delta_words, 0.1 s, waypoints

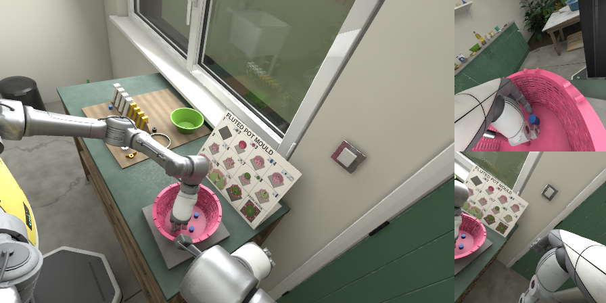R 136 535 171, 0 100 0, 79 0 62, 104, tips 9 -10 133, 25 112 135, 6 113 135, -11 113 131. L -7 818 420, -2 100 4, 11 -4 99, 14, tips 15 -30 134, 16 -72 135, 7 -47 75, -11 -43 69. Base. Camera 867, 15 70 70, 98 -22 0

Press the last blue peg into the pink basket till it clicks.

R right 0 tipaway 0t500500500m500500500 L up 64 away 1 tipaway 0 close 1t500500500i500500500m500500504r500500501 B501500500
